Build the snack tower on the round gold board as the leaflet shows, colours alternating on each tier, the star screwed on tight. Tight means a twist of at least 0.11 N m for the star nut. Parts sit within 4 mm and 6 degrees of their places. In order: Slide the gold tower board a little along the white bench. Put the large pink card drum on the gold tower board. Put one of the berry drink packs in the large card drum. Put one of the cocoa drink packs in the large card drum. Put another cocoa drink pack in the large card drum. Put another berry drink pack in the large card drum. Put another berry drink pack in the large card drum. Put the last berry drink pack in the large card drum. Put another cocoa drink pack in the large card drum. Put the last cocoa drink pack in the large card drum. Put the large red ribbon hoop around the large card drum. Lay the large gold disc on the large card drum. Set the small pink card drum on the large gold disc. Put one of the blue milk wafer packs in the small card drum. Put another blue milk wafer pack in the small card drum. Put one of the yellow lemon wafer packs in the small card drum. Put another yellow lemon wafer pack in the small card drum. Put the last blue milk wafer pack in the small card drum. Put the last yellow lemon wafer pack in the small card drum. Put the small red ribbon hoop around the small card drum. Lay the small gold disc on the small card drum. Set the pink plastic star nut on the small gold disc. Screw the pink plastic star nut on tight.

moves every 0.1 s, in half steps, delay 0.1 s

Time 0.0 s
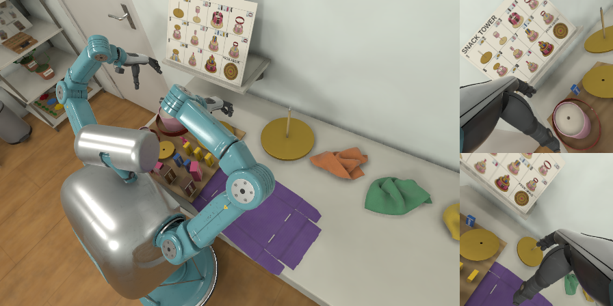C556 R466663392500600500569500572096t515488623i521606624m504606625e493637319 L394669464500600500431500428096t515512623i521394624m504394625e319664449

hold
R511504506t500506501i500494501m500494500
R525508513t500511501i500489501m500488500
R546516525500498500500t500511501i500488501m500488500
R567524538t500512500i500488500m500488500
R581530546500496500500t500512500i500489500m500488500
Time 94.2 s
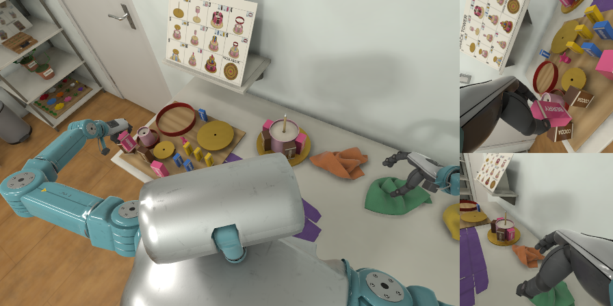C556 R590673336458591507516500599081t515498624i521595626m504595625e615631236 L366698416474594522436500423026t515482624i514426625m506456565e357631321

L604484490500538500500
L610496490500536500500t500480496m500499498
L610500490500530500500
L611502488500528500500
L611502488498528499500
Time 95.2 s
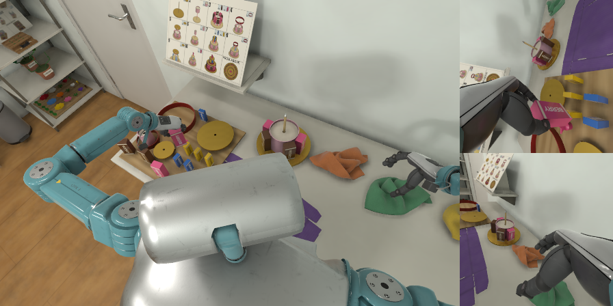C556 R590673336458591507516500599081t515498624i521595626m504595625e615631236 L424695411490594533404500470027t514482624i514426625m506455562e362638333

L610500490498530499500e541520554
L610500490498532499500e547522557
L610502490500532500500
L610500490501532498500
L610498490501532498500
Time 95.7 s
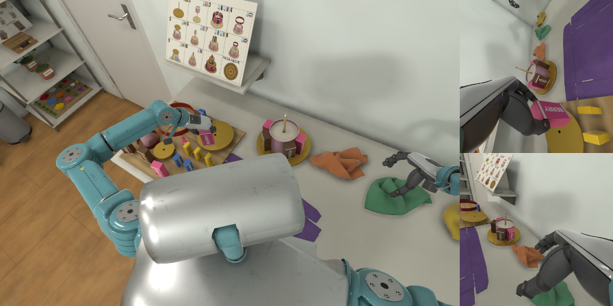C556 R590673336458591507516500599081t515498624i521595626m504595625e615632236 L454695409499594534400500498027t514482624i514426625m506455562e374644348

L610500490500532500500
L610500490500532500500
L610500490501532498500
L610500490501532498500e589508543
L610500490500532500500
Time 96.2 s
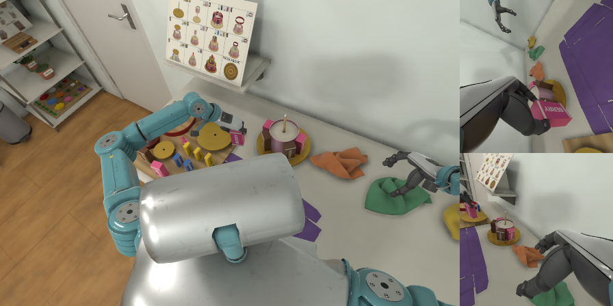C556 R590673336458591507516500599081t515498624i521595626m504595625e615632236 L484696406510594533404500528027t514482624i514426625m506455562e394650361

L609498491500532500500
L606500491501532498500
L593500491501526498500
L572500492500520500500
L545498496500514500500
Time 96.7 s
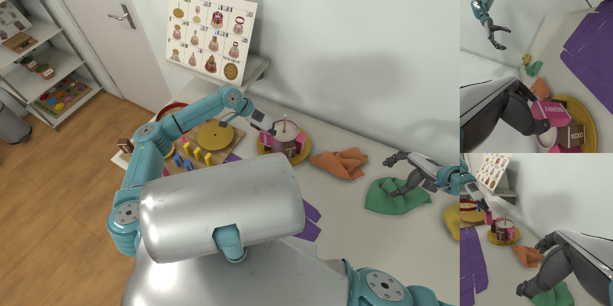C556 R590673336458591507516500599081t515498624i521595626m504595625e615632236 L511696404519594529415501553027t514482624i514426625m506455562e421652369

L524498499501508498500
L511498499
hold
L500500500502500501500
hold
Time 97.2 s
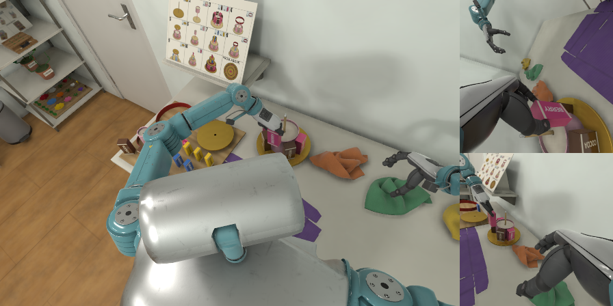C556 R590673336458591507516500599081t515498624i521595626m504595625e615632236 L516696403520594528418501558027t514482624i514426625m506455562e428652370

hold
hold
L501528498503500500500
L503556497508498499500e495522493
L501574498e498530490
L500578500e506534489
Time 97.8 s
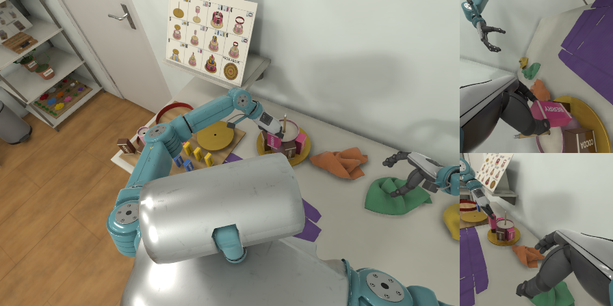C556 R590673336458591507516500599081t515498624i521595626m504595625e615631236 L517702403520593531418498557027t514482624i514426625m506455562e428655369

L500580500e512538489
L502572501e515534489
L502550504e518522491
L505526507
L506510508499500502500t500480496i504520495
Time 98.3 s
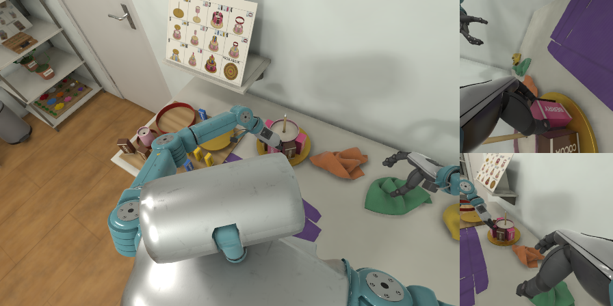C556 R590673336458591507516500599081t515498624i521595626m504595625e615631236 L517720404520593532418498557027t514482624i514426625m506455562e431663366

L503506505
hold
L499502502
hold
L500502500
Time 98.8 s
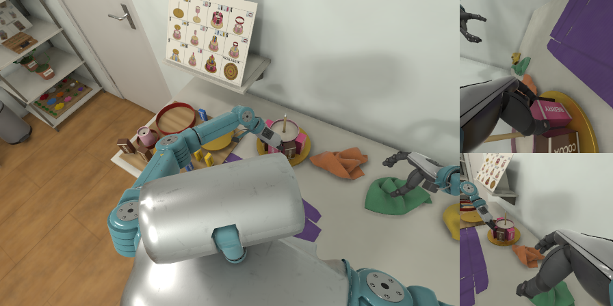C556 R590673336458591507516500599081t515498624i521595626m504595625e615631236 L518722405520593531418498557027t514482624i516426625m506455562e434663365

L500502500499500502500t501485497i501515497
Lt500495499i500505499
Lt500501500i500499500
Lt500501500
Lt500501500i500498500
Lt500502500i500498500
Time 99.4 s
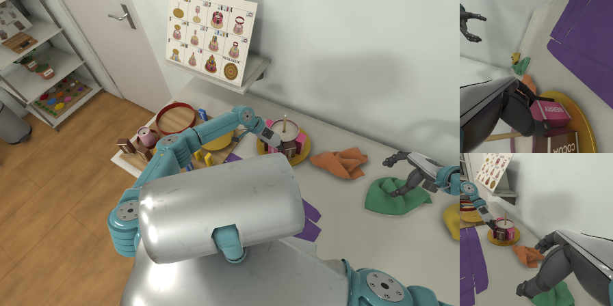C556 R590673336458591507516500599081t515498624i521595626m504595625e615631236 L518722405519593530418498557031t513485624i516424625m506455562e434663365

Lt500504500i500495500m500501502
Lt501503500m500501506
Lm500500507
Lt501500500i499499500m500500506
L500498500t501500500m500500506
L498488499
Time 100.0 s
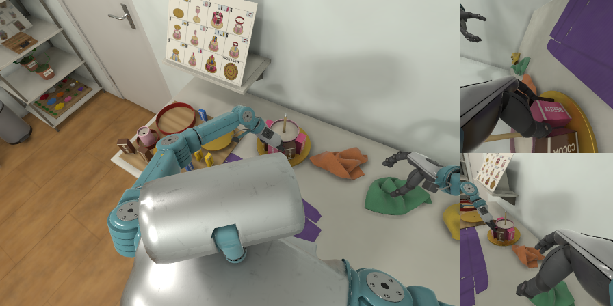C556 R590673336458591507516500599081t515498624i521595626m504595625e615631236 L518722405519593531418498557036t514488624i516419625m506456569e434663365

L496474499m500500503
L481466497
L463466495
L431476495497498500500
L404488493497496500500
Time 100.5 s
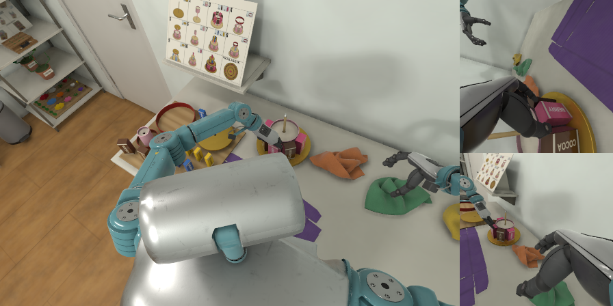C556 R590673336458590507516500599081t515498624i521595626m504595625e615631236 L514716404519593531418498557036t515488624i515419625m506456574e428661367

L390496492497494500500e394492487
L388496491496496502500e397486480
L388494491496496502500e404486475
L388494491496496502500e409486469
L387494492496496502500
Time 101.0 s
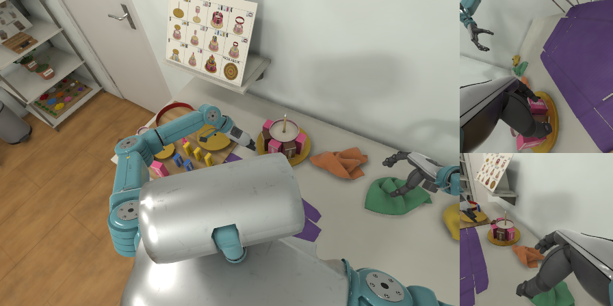C556 R590673336458590507516500599081t515498624i521595626m504595625e615631236 L486713402517594530415498553036t515488624i515419625m506456574e402658362

L387494492496494502500
L388496491496494502500
L390494492497496500500
L390494492497496500500
L388494491496496502500
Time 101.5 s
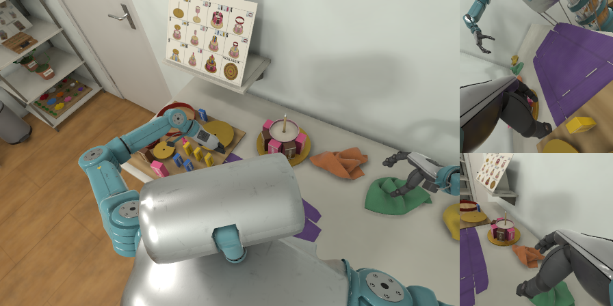C556 R590673336458590507516500599081t515498624i521595626m504595625e615632236 L456712399515595528413499549036t515488624i515419625m506456574e380654351

L388494491496496502500
L389494493496496502500
L389496493496494502500
L388496491496494502500
L388494491497496500500
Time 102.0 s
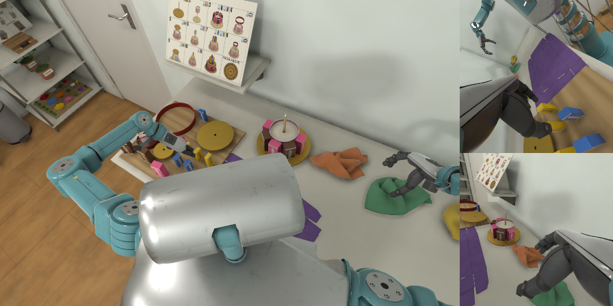C556 R590673336458590507516500599081t515498624i521595626m504595625e615632236 L426710397513596526411500545036t515488624i515419625m506456574e367646339

L390494492497496500500
L397502493496496502500
L410512493496496502500
L444526495
L477532499
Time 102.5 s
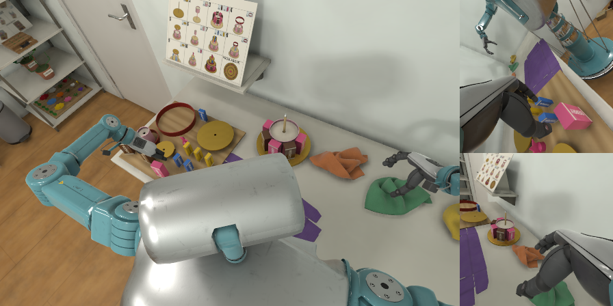C556 R590673336458591507516500599081t515498624i521595626m504595625e615632236 L398710394512597523409501542036t515488624i515419625m506456574e362640331

L496524499
L500508500
hold
hold
hold
L500512500t500503500i500496500
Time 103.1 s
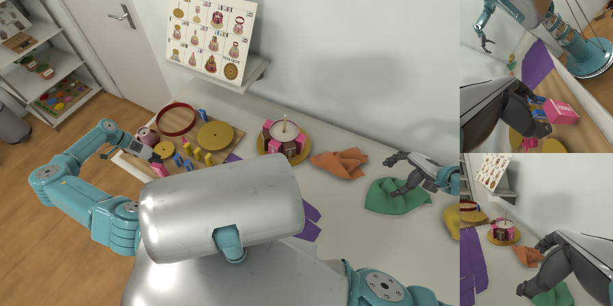C556 R590673336458591507516500599081t515498624i521595626m504595625e615632236 L395715394511597523409501542036t515488624i515419625m506456574e362641332

L500524500
L500530500
L500526500502500501500
L500524500
L500520500
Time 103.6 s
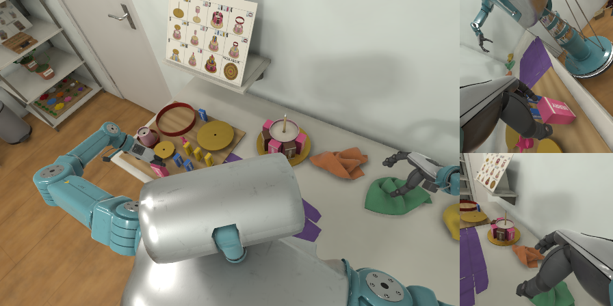C556 R590673336458591507516500599081t515498624i521595626m504595625e615632236 L395720394511597523409500542040t515490624i515416625m506456574e363644333

L500512500
hold
hold
hold
Lt500494500i500506500
hold
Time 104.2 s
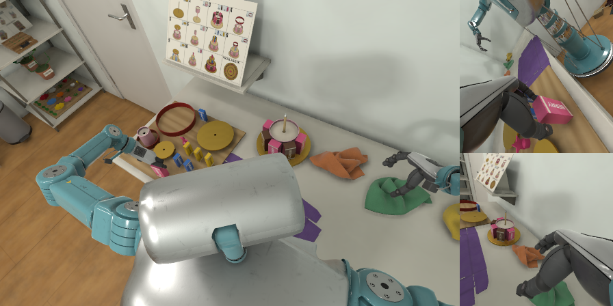C556 R590673336458591507516500599081t515498624i521595626m504595625e615632236 L395723394511597523409500542040t515490624i515416625m506456574e363645333

Li500505500
Lt500496500i500505500
Li500505500
Lt501497500i500501500
Lt501501500i500499500
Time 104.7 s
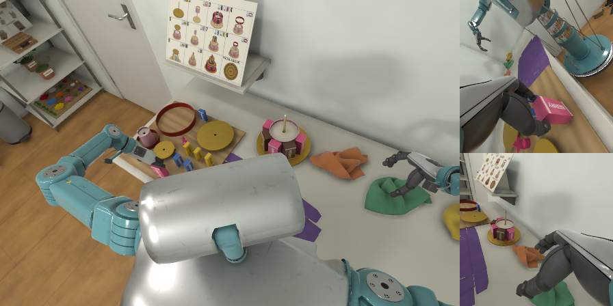C556 R590673336458591507516500599081t515498624i521595626m504595625e615632236 L395723394511597524409500542029t514484624i515424625m506456574e363645333

Lt501494499i501507499
Lt501487498i502515498m500500497
Lt501481496i502520496
L502486501m500500497
L504458501t501480496i502519496m500500497
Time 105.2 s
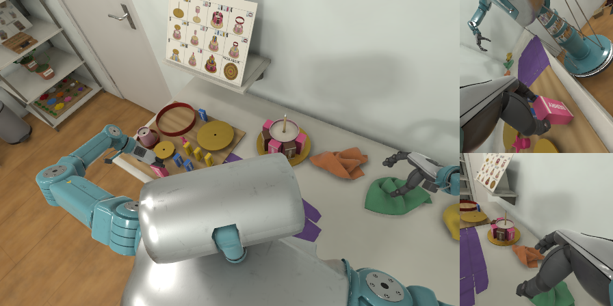C556 R590673336458591507516500599081t515498624i521595626m504595625e615632236 L395723394511597523409500542026t515482624i515426625m506456571e363645333

L518434507500492500500m500500497
L538420516500478500500m500500497
L554412526500470500500m500500497
L559408529498468499500
L561408527498468499500t502480496m500500497
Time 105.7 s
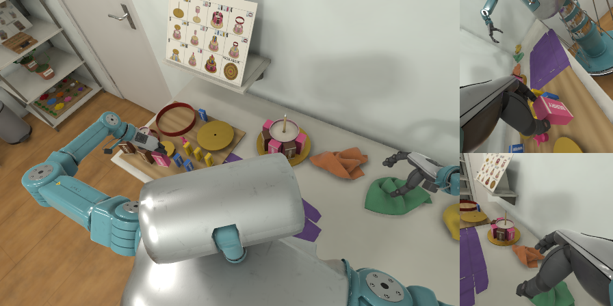C556 R590673336458591507516500599081t515498624i521595626m504595625e615632236 L403703398506597525404500526026t515482624i515426625m506456567e361638330

L562408528500466500500
L562408528501466498500
L562408528501466498500m500499498e509496520
L559412529500470500500e515498528
L554420526500472500500
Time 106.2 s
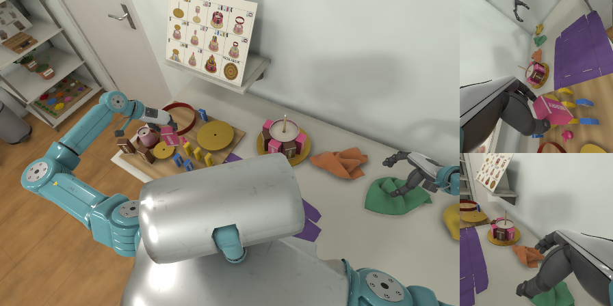C556 R590673336458591507516500599081t515498624i521595626m504595625e615632236 L419679406498597526400499496027t515482624i515426625m506455563e362636332

L542438519498478499500
L527458512500484497500
L515478507
L506492502500498500500
hold
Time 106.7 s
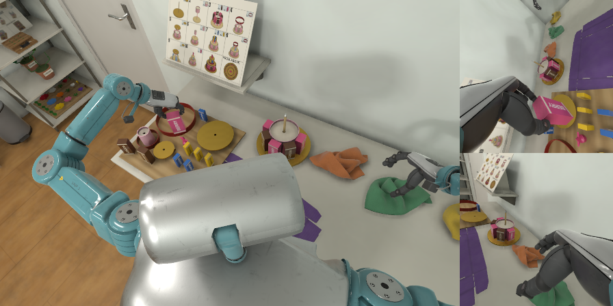C556 R590673336458591507516500599081t515498624i521595626m504595625e615632236 L427667410495597525402500481027t515482624i515425625m506455563e366637339

hold
hold
B500501494
B499504484
B499506473
B498509463
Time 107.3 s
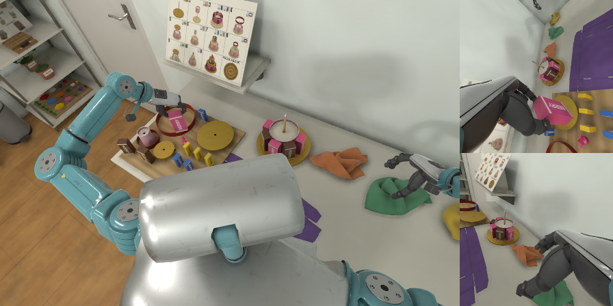C556 R591673333458591508518500598081t515498624i521595626m504595625e614632233 L430667411496597525401500484027t515482624i515426625m506455563e367637342

B498511453
B498513444
B497514437
B497515432
B497517428
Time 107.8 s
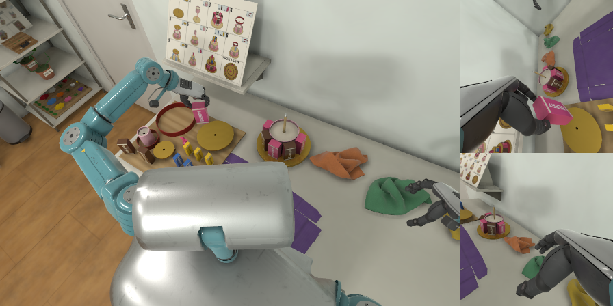C556 R596673312461591516537500593081t515498624i521595626m504595625e599631209 L453667419501597525400500503027t515482624i515426625m506455563e379637364

B497518425
B497517424
B498517425
L501498498 B498517428
B497516432
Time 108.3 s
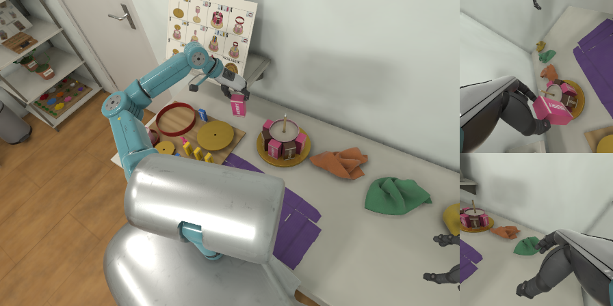C556 R596673282466591526560499580081t515498624i521595626m504595625e569631180 L486667423507597524404500529027t515482624i515426625m506455563e403637391

B497514437
B498513444
B498511452
B498508461
B499506472
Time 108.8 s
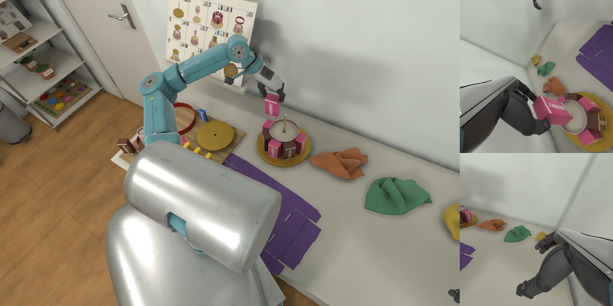C556 R589673253474590534579500562081t515498624i521595626m504595625e540631163 L519667418513597522415500553027t515482624i515426625m506455563e427637408

B499504483
B500502493
hold
hold
hold
